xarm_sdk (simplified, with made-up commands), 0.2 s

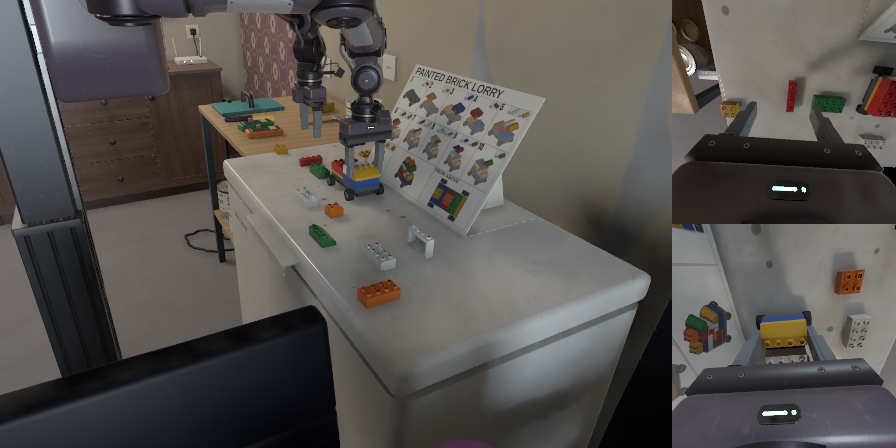R 537 -83 69, 0 0 -100, -100 1 0, 62. L 522 186 96, 0 0 -100, -2 -100 0, 76. Base. Camera 6 -997 475, 40 79 -46, 89 -45 0
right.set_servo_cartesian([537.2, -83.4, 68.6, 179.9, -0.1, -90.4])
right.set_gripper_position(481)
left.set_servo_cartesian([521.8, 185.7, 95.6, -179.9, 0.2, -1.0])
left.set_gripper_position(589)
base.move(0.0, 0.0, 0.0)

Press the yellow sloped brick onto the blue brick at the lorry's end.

right.set_servo_cartesian([536.9, -83.4, 68.1, 179.8, 0.0, -90.4])
right.set_gripper_position(582)
left.set_servo_cartesian([521.4, 185.8, 95.8, -179.9, 0.2, -1.0])
base.move(-0.2, 0.0, 0.0)
